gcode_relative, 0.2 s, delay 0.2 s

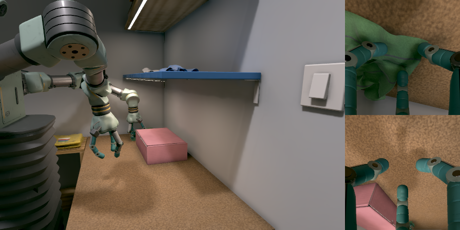R 423 -95 119, 15 13 -98, -64 76 0, 44, tips 0 -30 147, 26 15 147, -26 15 147. L 591 443 29, 8 9 -99, -70 -71 -12, 48, tips 0 32 147, 28 -16 147, -28 -16 147. Base. Camera 406 -870 385, 30 94 -17, 95 -31 1

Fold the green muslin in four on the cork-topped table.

T2 G91 G1 X-0.1 Y0.4 Z-3.7 A0.0 B0.0 C0.0 S48.3
